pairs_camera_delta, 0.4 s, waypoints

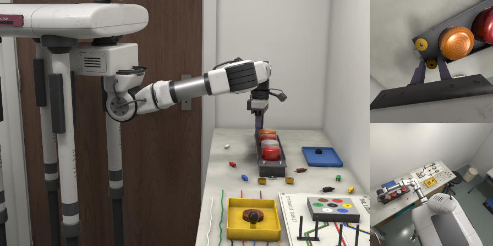R 274 28 1875, 1 97 23, -29 22 -93, 30. Base. Camera 1389, 0 -97 -24

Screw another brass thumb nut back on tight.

position x=+0 y=+1 z=+0 rotation rx=-0.7 ry=-55.6 rz=-12.7
